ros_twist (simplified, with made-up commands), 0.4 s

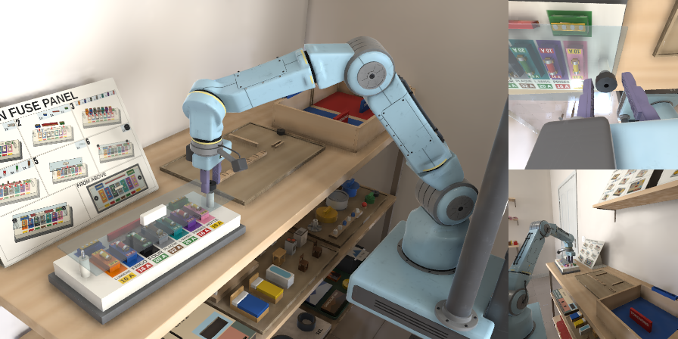R 474 392 110, -1 0 -100, 19 -98 0, 38. Base. Camera -170 1140 677, 50 -73 -47, -80 -59 5

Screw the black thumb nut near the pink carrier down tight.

twist: {linear: {x: -0.026, y: -0.022, z: 0.000}, angular: {x: 0.00, y: 0.00, z: 2.11}}
gripper: {position: 0.038}
cmd_vel: {linear: {x: 0.000, y: 0.000}, angular: {z: 0.000}}
